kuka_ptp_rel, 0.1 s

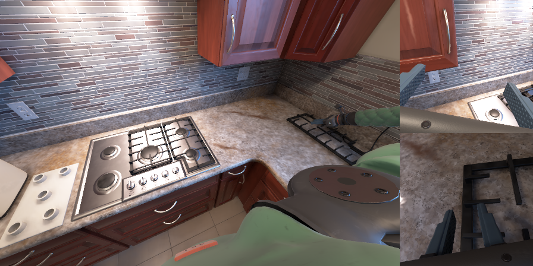R joints 54 101 -102 63 11 42 -103, 408 -1107 104, 76 6 -65, 7 -100 -1, 31. L joints -8 56 52 128 -88 56 -21, 561 571 580, 91 -40 -7, -41 -88 -26, 110. Torso joints 855. Base. Head -27 44. Camera 128 -41 703, 64 -33 -69, -46 -89 0

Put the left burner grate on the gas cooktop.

R: PTP_REL {A1 0.52, A2 -0.36, A3 -2.75, A4 -2.14, A5 3.43, A6 0.98, A7 -1.49}
